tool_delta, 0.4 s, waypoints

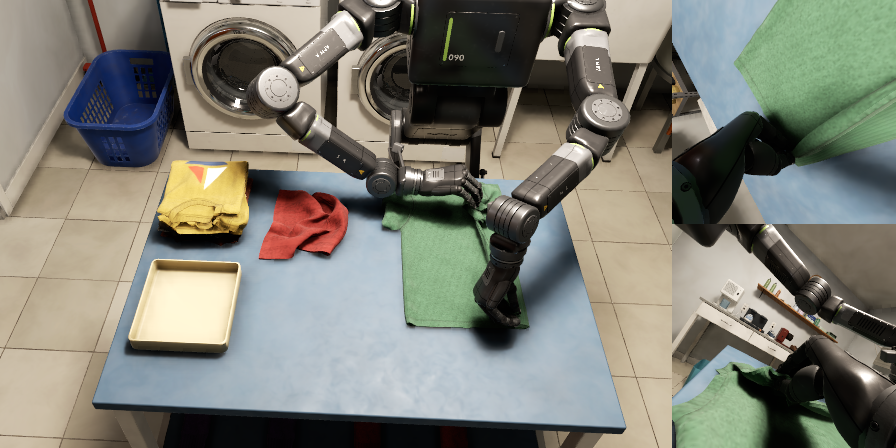R 333 987 1027, 76 65 -3, 64 -76 -13, 0, tips 16 38 125, 22 52 126, 3 49 126, -12 47 122, -28 49 109. L 359 998 710, 62 76 -19, 79 -58 22, 0, tips 17 -40 126, 24 -53 126, 6 -50 127, -13 -47 122, -27 -49 109. Base. Camera 1034, 1 73 69, 100 -2 0

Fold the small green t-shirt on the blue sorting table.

R499484504495501500500t506546470i496471485m503484491r500500500l500500500 L503493503495498501500t501473489i496515494m500510494r500500500l500500500 B500500500
